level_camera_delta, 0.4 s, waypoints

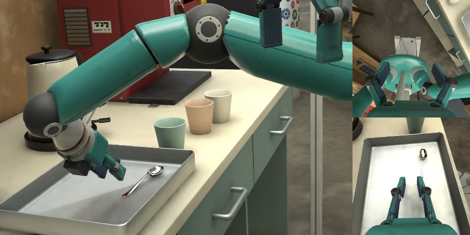R -158 430 1041, 29 71 64, 91 0 -41, 28. L 123 137 628, 0 100 0, -40 0 92, 96. Camera 482, -2 30 95, 100 7 0

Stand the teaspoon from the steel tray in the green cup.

R537501505500515500500 L500500500
